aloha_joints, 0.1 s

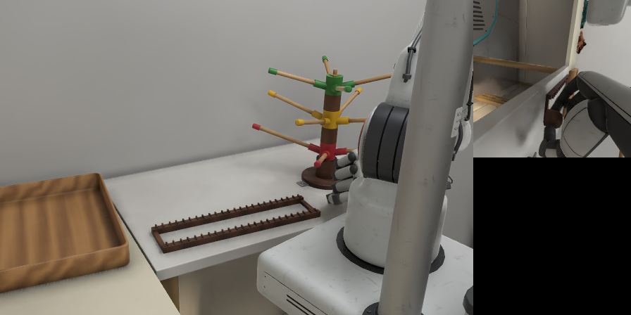R joints 71 39 120 24 88 104, 375 -249 36, 81 14 -58, -18 98 -3, 14, tips 24 42 154, 25 90 156, 9 63 90, -14 60 81, -31 60 73. Torso joints 539. Base. Camera -327 658 617, 70 -59 -40, -64 -77 2
[1.233, 0.681, 2.095, 0.415, 1.542, 1.813, 0.10, 0.024, 0.042, 0.154, 0.025, 0.090, 0.156, 0.009, 0.063, 0.090, -0.014, 0.060, 0.081, -0.031, 0.060, 0.073, 0.539, 0.000, 0.000, 0.000]

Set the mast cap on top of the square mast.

[1.214, 0.596, 2.112, 0.370, 1.529, 1.774, 0.00, 0.025, 0.053, 0.151, 0.026, 0.080, 0.152, 0.009, 0.064, 0.088, -0.014, 0.061, 0.079, -0.030, 0.059, 0.073, 0.539, 0.000, 0.000, 0.000]
